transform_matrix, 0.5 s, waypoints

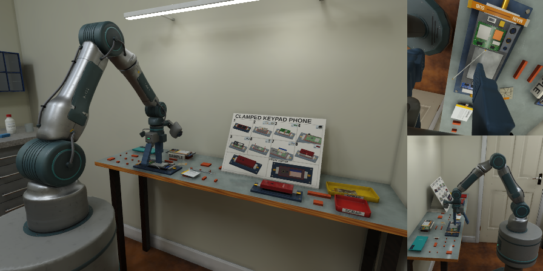R 523 14 45, 1 0 -100, 100 -2 1, 85. Base. Camera -332 -635 405, 88 42 -22, 43 -90 1
matrix: 0.021 1.000 0.005 0.523 1.000 -0.020 -0.002 0.014 -0.002 0.005 -1.000 0.045; gripper: 0.085
base: 0.000 0.000 0.000

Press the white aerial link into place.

matrix: 0.021 1.000 0.002 0.513 1.000 -0.021 0.006 0.016 0.006 0.002 -1.000 0.037
